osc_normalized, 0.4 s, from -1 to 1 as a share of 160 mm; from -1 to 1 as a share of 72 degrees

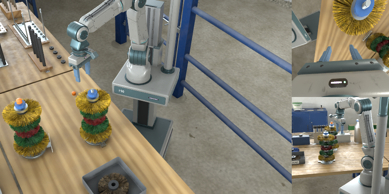R 478 -137 1097, 0 1 -100, 97 -23 0, 60. Base. Camera 1478 436 1944, -73 -20 -65, -30 95 5

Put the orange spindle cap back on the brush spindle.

[-0.314, -0.309, -0.417, 0.003, -0.004, -0.211, -0.08, 0.000, 0.000, 0.000]
